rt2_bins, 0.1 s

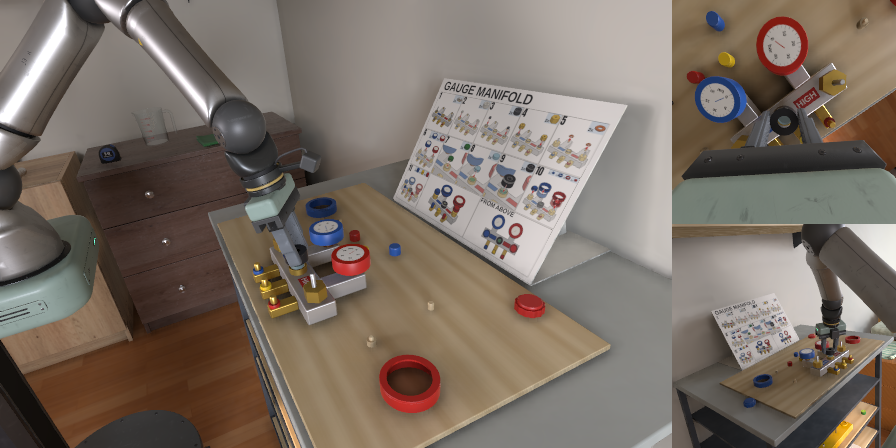R 500 -272 79, 20 -13 -97, -55 -83 0, 38. Camera 349 -864 439, 32 83 -46, 91 -41 -11

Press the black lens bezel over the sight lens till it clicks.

0 128 128 125 128 128 128 189
